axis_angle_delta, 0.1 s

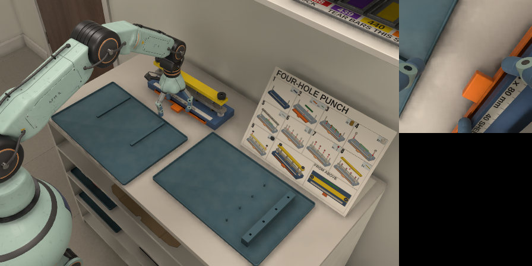R 632 81 36, -5 -1 -100, 100 2 -5, 97, tips 0 -58 147, 49 25 147, -49 27 146. Base. Camera -128 -815 1125, 49 48 -73, 70 -71 0

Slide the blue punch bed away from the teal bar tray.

position: 2.4 -0.1 -0.4; rotation: -0.45 -0.60 -0.66 0.5; gripper: 11.8; thumb: 0.0 0.0 0.0; index: 0.6 2.0 -0.2; middle: -0.8 1.8 -0.2
